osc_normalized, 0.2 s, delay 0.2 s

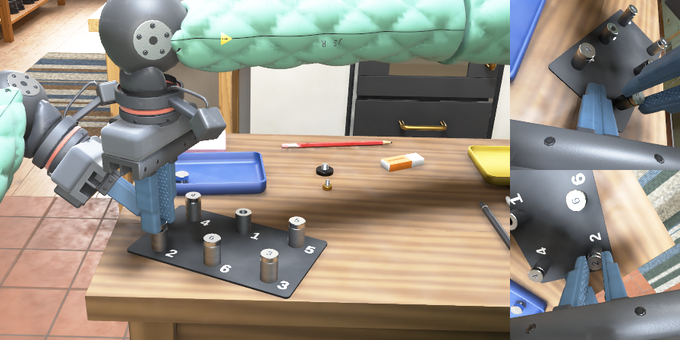R 765 -104 863, -1 -1 -100, -32 95 0, 17. L 804 -128 838, -66 -48 -59, -71 64 28, 0. Camera 234 258 1227, 65 -62 -43, -69 -73 1

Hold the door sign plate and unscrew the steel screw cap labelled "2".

[0.002, -0.005, 0.002, 0.006, 0.001, 0.674, 1.00, 0.000, 0.001, 0.000, 0.000, 0.000, 0.000, 1.00]
